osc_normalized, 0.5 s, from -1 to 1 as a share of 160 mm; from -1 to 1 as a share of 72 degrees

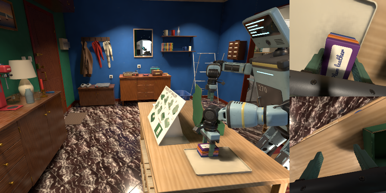R 399 -211 970, 0 0 -100, 0 100 0, 70. L 547 345 849, 0 0 -100, 21 -98 0, 57. Base. Camera 786 1101 1351, 12 -95 -28, -99 -12 -1

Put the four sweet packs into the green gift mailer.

[0.000, 0.000, 0.000, 0.000, 0.000, 0.000, -0.26, -0.002, 0.012, -0.046, 0.000, 0.000, 0.000, -0.18, 0.000, 0.000, 0.000]
